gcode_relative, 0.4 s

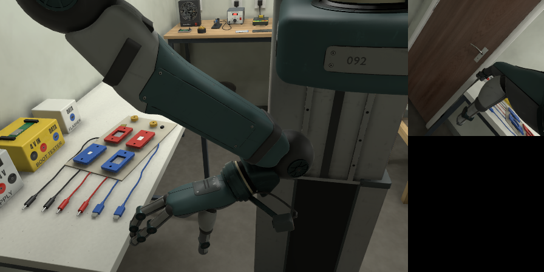R 186 -256 933, 21 -42 -88, 31 -83 46, 96, tips 15 -12 123, 21 106 124, 4 106 125. Base. Camera 474 -105 1334, -81 -23 -53, -23 97 -7

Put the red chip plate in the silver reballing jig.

M100 (base) -110.7 -0.2 0.4
